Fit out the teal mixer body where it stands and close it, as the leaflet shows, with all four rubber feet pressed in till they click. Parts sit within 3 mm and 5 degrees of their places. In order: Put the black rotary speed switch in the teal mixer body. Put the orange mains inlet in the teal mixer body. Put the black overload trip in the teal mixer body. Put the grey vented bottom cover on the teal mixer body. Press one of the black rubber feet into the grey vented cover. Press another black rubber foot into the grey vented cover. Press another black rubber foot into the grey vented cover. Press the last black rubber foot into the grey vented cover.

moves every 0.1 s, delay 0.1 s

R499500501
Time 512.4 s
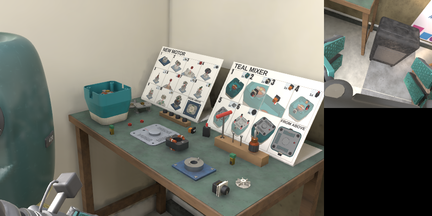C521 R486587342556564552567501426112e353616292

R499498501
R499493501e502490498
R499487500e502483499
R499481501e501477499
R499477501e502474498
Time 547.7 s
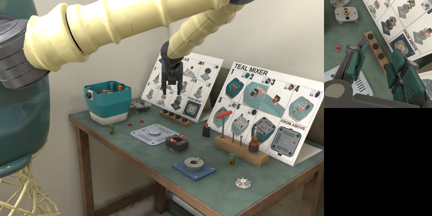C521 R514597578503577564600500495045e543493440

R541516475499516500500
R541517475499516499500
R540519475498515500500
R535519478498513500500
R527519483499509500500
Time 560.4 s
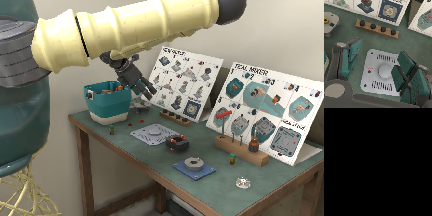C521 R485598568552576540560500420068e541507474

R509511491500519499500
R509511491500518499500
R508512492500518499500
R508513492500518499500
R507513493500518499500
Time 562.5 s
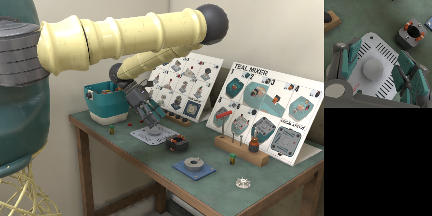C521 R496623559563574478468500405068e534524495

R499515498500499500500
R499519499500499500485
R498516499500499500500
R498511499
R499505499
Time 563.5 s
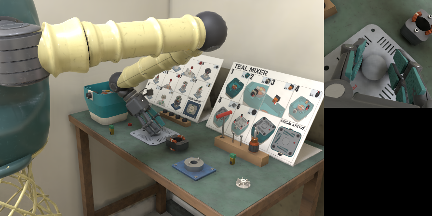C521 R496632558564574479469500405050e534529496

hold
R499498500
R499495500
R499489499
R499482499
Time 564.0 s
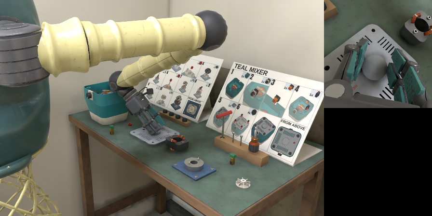C521 R496630558564574479469500405047e534528496

R499477500
R499474500
R499477500
R499484499
R500492499
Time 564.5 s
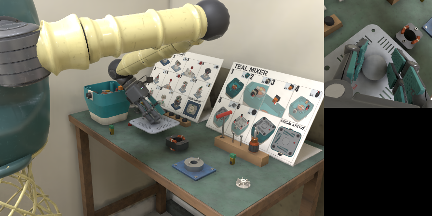C521 R495618558564574479470500405047e535520494

R500497500
hold
hold
R499498500500498500500
R499496500500495500500
R498492500500490500500
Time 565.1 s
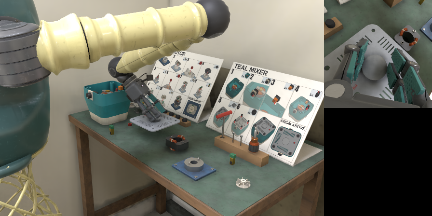C521 R496616558564574480471499404047e535518493

R498489501500486500500
R497486502501484500500
R497486502500483500500
R496485503500482500500
R496485504500481500500
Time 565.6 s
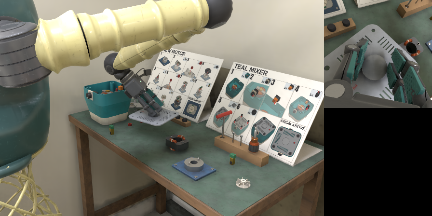C521 R495610559567574497496500400047e535510489

R495485504500481500500
R494487504500482500500
R493487505500482500500
R493487505500482501500
R492487506500481501500
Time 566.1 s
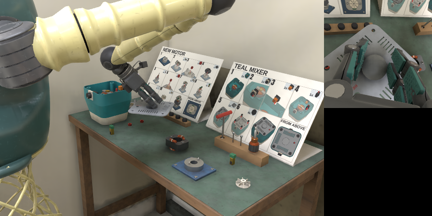C521 R492603562564574520531499405047e536500482

R492488506500481500500
R492488507501482500500
R491489508501482500500
R490489507500481500500
R490490507500481500500
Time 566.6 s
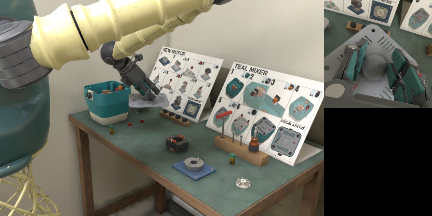C521 R488596566553574541562499422047e537493473

R490490508500482501500
R490490508500482501500
R489491508500481500500
R489491508501481500500
R489492509501481501500
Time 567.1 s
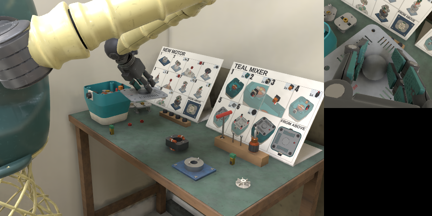C521 R483591570536574557585499448047e538488464

R489493509500481501500
R489493509500482500500
R488492509500482500500
R487493509500481500500
R488494509500481501500
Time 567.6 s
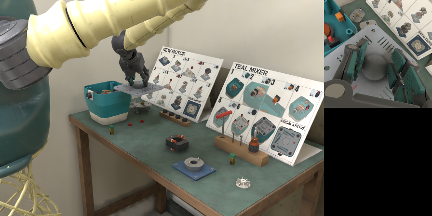C521 R477586575514574566598499481047e537484457

R489494509500482501500
R488494509500482500500
R487495509500481500500
R487495510500481500500
R487496509500482501500
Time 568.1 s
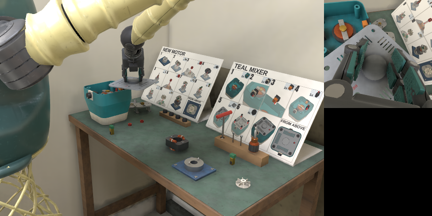C521 R471583580490574566599499517047e533474457

R487497509500482500500
R487497509500482500500
R487497510500482500500
R487497510500482500500
R487498509500482499500
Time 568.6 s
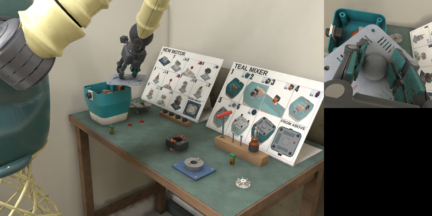C521 R464581586467573559587500549047e513452472

R488500508500481499500e462484538
R487501508500481500500e472494535
R488502509500482500500e478500532
R488503509500482500500e482504530
R487504509500482500500e486508529
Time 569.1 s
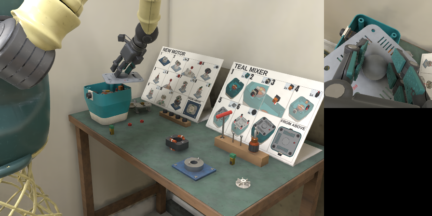C521 R458581591449574544564499577047e494443490

R487506509500482500500
R489510508500484500500
R489514507500487500500
R492514505501491500500
R495511503501496500500
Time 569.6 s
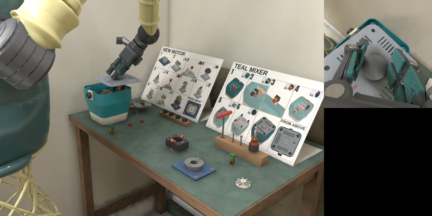C521 R451585595438574525537500593047e487448504

R497505501
hold
hold
hold
R496501501500499499500
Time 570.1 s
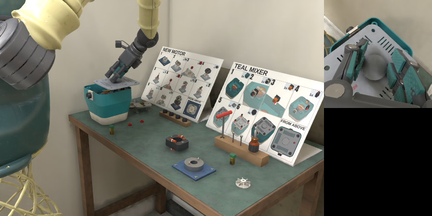C521 R450588596437574524534499594047e488450507

R492501502501499498500
R486502504502500497500
R481503505503500496500
R480503505503500495500
R481504505503500495500
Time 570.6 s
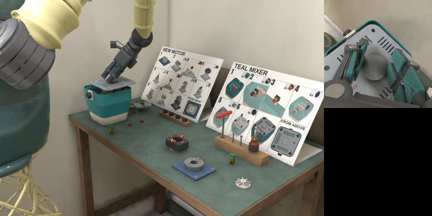C521 R445589598439576525533495594047e485450509

R487506503502500497500
R493508501501500499500
R498507500
R499506499
R498504498
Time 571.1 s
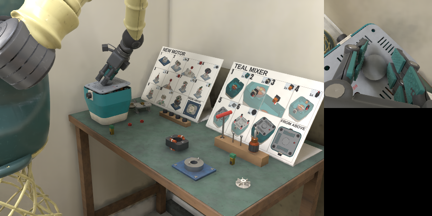C521 R439593600443578527532491594047e483451512

R497501498
R497500498
R498500497
R498501498499500501500
R499503499498499503500
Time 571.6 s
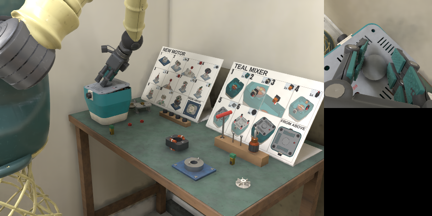C521 R438594599443578528533491594047e484451512

R499504500497499504500
R499504500496500504500
R499504499497500503500
R499504499498500502500
R499503499498500502500
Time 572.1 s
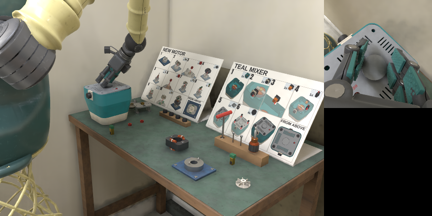C521 R439595600439575524533497594047e485454514

R499503499
R498502499499500501500
hold
hold
R498503499499500500514
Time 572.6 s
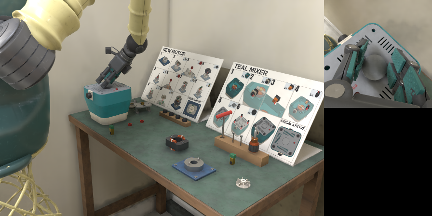C521 R439596600437574523533499594047e485455515

R498503499499500500513
hold
hold
R500499499
R499495499
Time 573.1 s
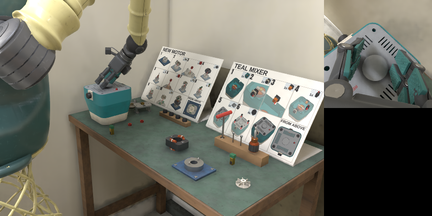C521 R439596600437575522533500594060e485455515

R499490499
R502483499500503500500
R507477498500507500500
R516476497501512501500
R524480496501516501500
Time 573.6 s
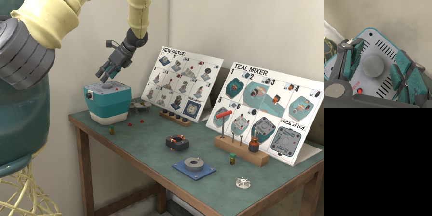C521 R441588599439575527540500592060e483450511

R531488494500518500500
R535494493500518500477
R536499493500518500500
R537503493500518500500
R537506493500518500500
